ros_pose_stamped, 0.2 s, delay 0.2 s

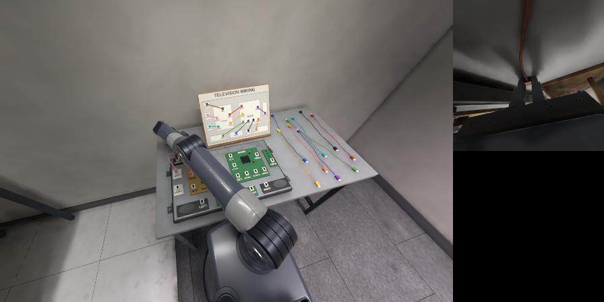R 631 164 16, -17 -65 -74, 97 -25 0, 15. Base. Head -15 51. Camera 15 135 722, 61 -16 -78, -26 -97 0
pose: {position: {x: 0.6312, y: 0.1635, z: 0.0160}, orientation: {x: 0.736, y: 0.573, z: -0.285, w: 0.220}}
gripper: {position: 0.0148}
base: {forward: 0.0000, left: 0.0000, turn_left: 0.000}
head: {pan: -0.262, tilt: 0.889}

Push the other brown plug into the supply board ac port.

pose: {position: {x: 0.6222, y: 0.1608, z: 0.0753}, orientation: {x: 0.746, y: 0.595, z: -0.237, w: 0.184}}
gripper: {position: 0.0004}
base: {forward: 0.0000, left: 0.0001, turn_left: 0.000}
head: {pan: -0.261, tilt: 0.888}
